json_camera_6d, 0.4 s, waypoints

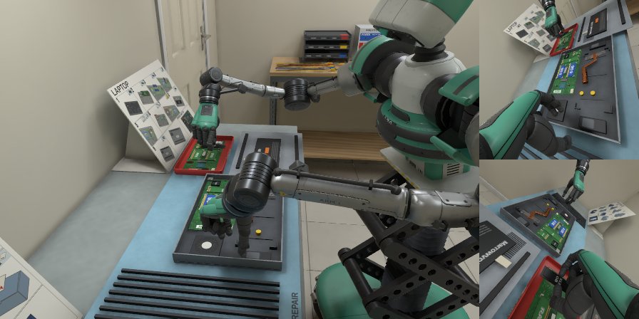R -87 -35 1059, 0 89 46, -11 46 -88, 7, tips 18 31 106, 18 62 107, 6 44 69, -10 41 62, -21 40 56. L -13 158 667, 4 88 46, 53 38 -76, 46, tips 15 -16 125, 24 -77 126, 6 -78 125, -10 -40 66, -22 -39 60. Base. Camera 1330, -2 -88 -47
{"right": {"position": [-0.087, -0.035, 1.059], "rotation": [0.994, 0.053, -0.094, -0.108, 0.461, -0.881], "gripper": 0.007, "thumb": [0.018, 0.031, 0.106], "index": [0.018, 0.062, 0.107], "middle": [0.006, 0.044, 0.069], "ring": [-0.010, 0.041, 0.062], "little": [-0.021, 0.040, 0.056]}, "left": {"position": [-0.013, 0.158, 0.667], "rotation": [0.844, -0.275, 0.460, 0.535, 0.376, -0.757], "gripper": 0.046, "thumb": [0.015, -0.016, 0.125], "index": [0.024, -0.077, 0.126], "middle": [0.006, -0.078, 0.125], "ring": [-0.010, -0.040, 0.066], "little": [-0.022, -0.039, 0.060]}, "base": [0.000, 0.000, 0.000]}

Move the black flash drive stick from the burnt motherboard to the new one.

{"right": {"position": [-0.056, 0.034, 0.939], "rotation": [0.993, 0.060, -0.101, -0.117, 0.455, -0.883], "gripper": 0.000, "thumb": [0.018, 0.034, 0.104], "index": [0.018, 0.059, 0.106], "middle": [0.006, 0.044, 0.069], "ring": [-0.010, 0.041, 0.063], "little": [-0.021, 0.040, 0.056]}, "left": {"position": [-0.013, 0.158, 0.667], "rotation": [0.844, -0.276, 0.461, 0.536, 0.376, -0.756], "gripper": 0.046, "thumb": [0.015, -0.016, 0.125], "index": [0.024, -0.077, 0.125], "middle": [0.006, -0.078, 0.125], "ring": [-0.009, -0.040, 0.066], "little": [-0.021, -0.039, 0.059]}, "base": [0.000, 0.000, 0.000]}
